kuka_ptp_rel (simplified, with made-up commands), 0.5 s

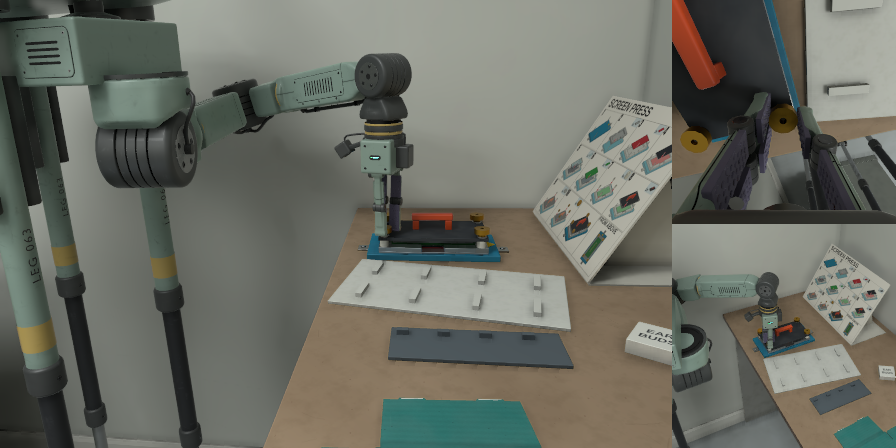R joints -105 94 77 128 79 98 158, 505 238 64, 0 0 -100, -5 -100 0, 23. Torso joints 605. Base. Camera 762 -627 339, -36 89 -29, 93 36 -4

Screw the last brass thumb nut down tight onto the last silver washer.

PTP_REL {A1 0.07, A2 -0.24, A3 0.03, A4 -0.40, A5 -0.24, A6 0.07, A7 0.96}
GRIP(38.0)
